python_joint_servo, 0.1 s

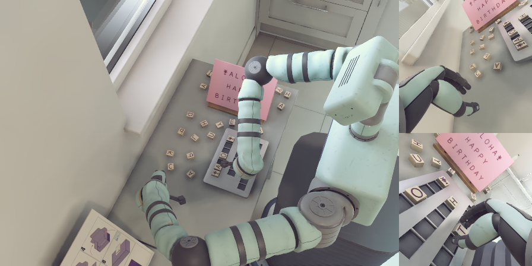R joints 81 10 -101 98 125 -128 -118, 299 -31 27, 0 0 -100, 4 -100 0, 29, tips 12 19 105, 18 60 105, 3 60 106. L joints 91 65 -111 94 136 -24 -37, 515 203 117, 0 0 -100, -50 87 0, 29, tips 13 -19 105, 18 -60 106, 3 -60 105. Torso joints 287. Base. Camera 134 608 1403, 24 -43 -87, -92 -39 -6
right.servo_j([1.408, 0.180, -1.756, 1.703, 2.190, -2.239, -2.061])
right.gripper.move(0.029)
right.move_thumb(0.012, 0.019, 0.105)
right.move_index(0.018, 0.060, 0.105)
right.move_middle(0.003, 0.060, 0.106)
left.servo_j([1.592, 1.127, -1.945, 1.646, 2.368, -0.421, -0.637])
left.gripper.move(0.029)
left.move_thumb(0.013, -0.019, 0.105)
left.move_index(0.018, -0.060, 0.106)
left.move_middle(0.003, -0.060, 0.105)
torso.move(0.287)
base.move(0.000, 0.000, 0.000)

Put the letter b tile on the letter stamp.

right.servo_j([1.415, 0.185, -1.755, 1.712, 2.197, -2.239, -2.058])
right.gripper.move(0.028)
right.move_index(0.017, 0.060, 0.105)
right.move_middle(0.003, 0.060, 0.105)
